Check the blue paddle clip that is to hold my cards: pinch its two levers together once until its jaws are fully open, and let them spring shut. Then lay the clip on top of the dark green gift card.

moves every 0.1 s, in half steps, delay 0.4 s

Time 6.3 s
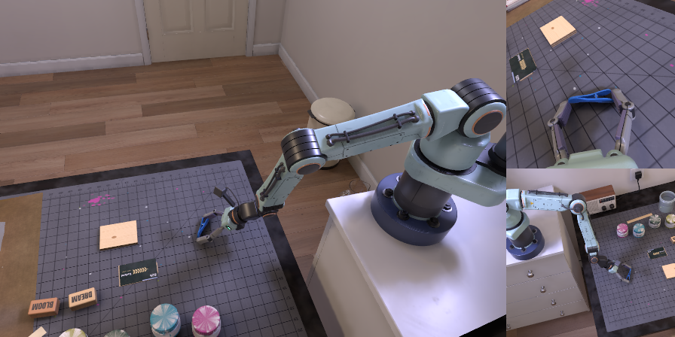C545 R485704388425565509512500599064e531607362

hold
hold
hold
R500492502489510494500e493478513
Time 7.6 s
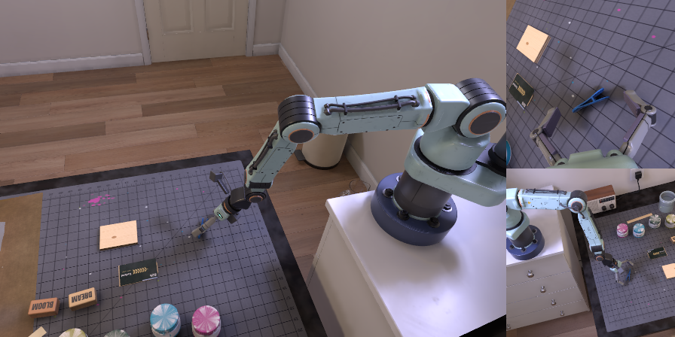C545 R485701391447584507556528578092e528593375

R501504513478574462500
R501506513485566466500
R502508509490554471500
R501510506495542478500
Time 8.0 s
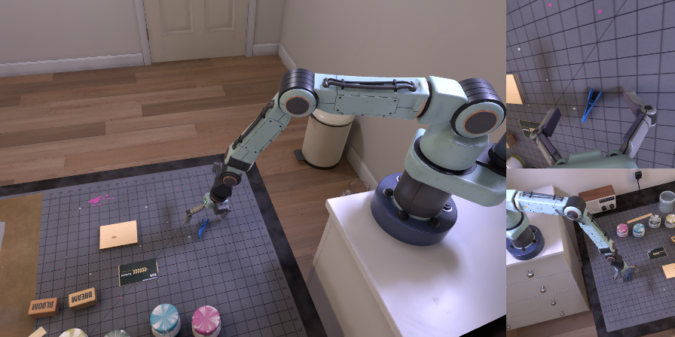C545 R484700394471596504591526533092e528591383

R501508504497528485500
hold
hold
hold
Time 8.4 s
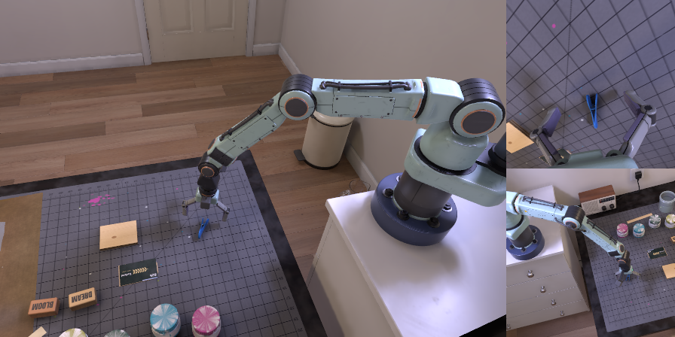C545 R484701396495600500599505486092e530600388

R500500500500500500460
R500500500500500500460
R500500500500500500460
hold
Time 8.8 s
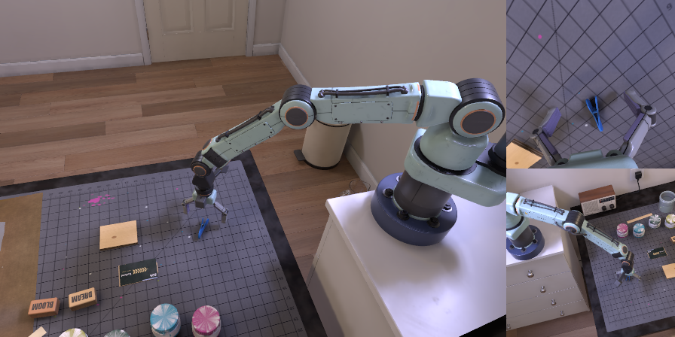C545 R484702396500600500597500477092e531602388

R500500500500500500460
R500500500500500500460
R500500500500500500460
R500500500500500500471
hold
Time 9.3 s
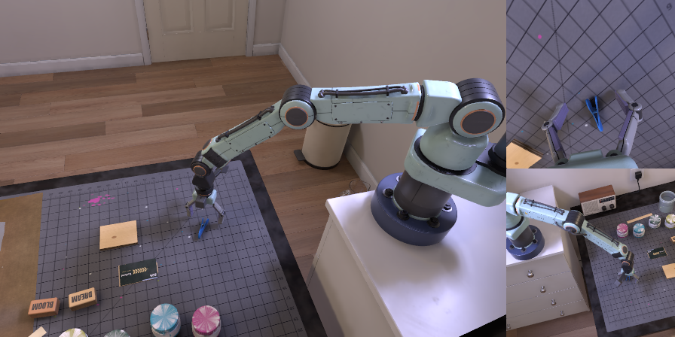C545 R484702396500600500597500477054e531602388

hold
hold
hold
hold
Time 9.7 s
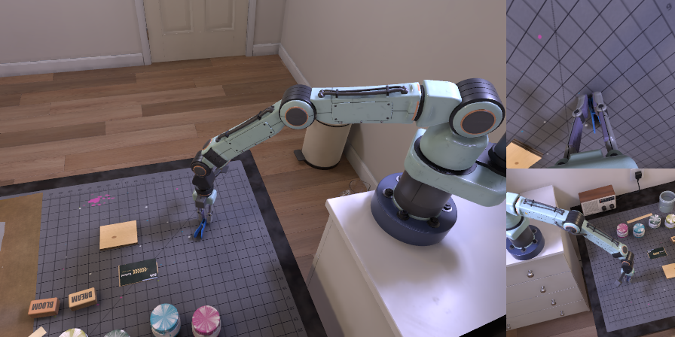C545 R484702396500600500597500477008e531603388

hold
R500500500500500500540
R500500500500500500540
R500500500500500500540
R500500500500500500540
R500500500500500500540
R500500500500500500537
hold
